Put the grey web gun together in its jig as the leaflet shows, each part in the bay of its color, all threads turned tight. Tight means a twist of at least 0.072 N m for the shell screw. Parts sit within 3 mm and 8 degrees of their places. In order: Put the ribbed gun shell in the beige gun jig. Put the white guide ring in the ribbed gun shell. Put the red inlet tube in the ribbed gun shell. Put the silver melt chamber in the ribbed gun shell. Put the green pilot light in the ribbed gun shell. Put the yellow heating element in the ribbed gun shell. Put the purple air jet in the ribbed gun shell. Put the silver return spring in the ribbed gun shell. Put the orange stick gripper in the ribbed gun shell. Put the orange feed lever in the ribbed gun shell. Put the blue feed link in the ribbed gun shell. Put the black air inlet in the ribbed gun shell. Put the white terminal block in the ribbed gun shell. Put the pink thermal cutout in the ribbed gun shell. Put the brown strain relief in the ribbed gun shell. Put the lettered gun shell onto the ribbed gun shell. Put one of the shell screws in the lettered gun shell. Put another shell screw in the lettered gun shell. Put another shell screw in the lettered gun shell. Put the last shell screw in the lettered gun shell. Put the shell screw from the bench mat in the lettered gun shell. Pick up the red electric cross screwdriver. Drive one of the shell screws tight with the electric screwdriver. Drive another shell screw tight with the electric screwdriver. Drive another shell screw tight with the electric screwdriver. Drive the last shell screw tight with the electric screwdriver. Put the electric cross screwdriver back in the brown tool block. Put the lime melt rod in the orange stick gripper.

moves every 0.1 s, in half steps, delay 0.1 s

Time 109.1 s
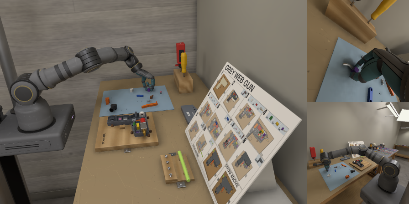C524 R483632574500600500594500465006t513526604i513553605m505537562e428572509

Rt500503500i501495500
Rt500503500i501494500
Rt500501500i500497499
Rt500504498i501493497m500500498
Rm500500497
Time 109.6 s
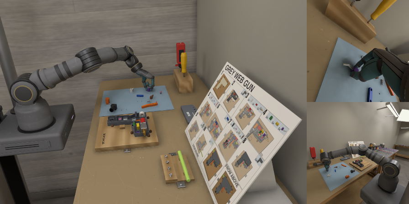C524 R483632574500600500594500465003t513528605i513550606m505537562e428571509

Rt501506498i501493498
Rt501507499i501495499m500500497
hold
Rt501506499m500500497
hold
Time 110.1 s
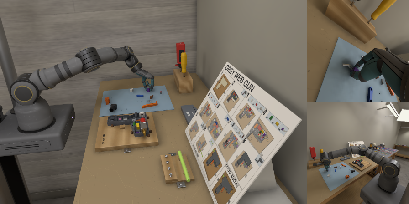C524 R483632574500600500594500465002t513528605i514549606m505537558e428571509

hold
R500476498500498500500
R494454498500494500500e498482486
R468444495502476500500e499466456
R438456488502454500500
R414474484504436500500
